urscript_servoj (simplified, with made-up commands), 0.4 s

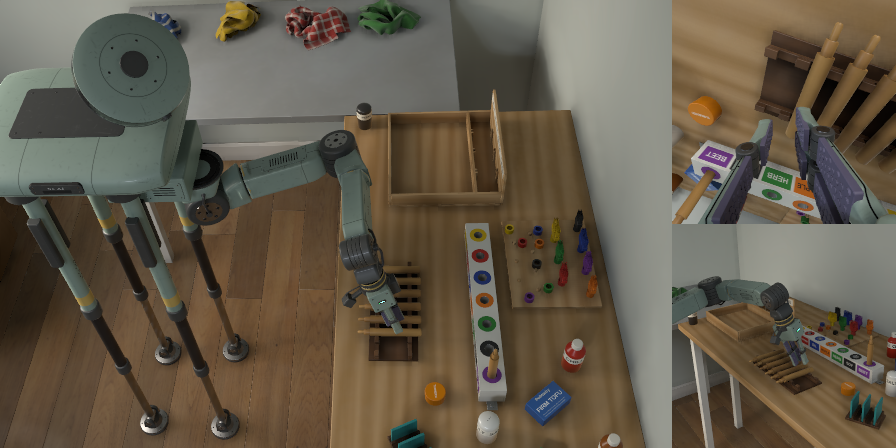R joints -19 99 80 104 96 89 78, 704 -303 97, 31 -13 -94, -24 95 -21, 23. Torso joints 613. Base. Camera 718 -1300 1680, -8 63 -77, 100 4 -7
servoj([-0.3295, 1.7248, 1.3900, 1.8133, 1.6807, 1.5530, 1.3683])
rq_move(206)
set_torso([0.613])
set_base([0.000, 0.000, 0.0000])

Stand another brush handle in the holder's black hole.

servoj([-0.3176, 1.8010, 1.4466, 1.9825, 1.7647, 1.6087, 1.4045])
set_torso([0.614])
set_base([0.000, 0.000, 0.0001])
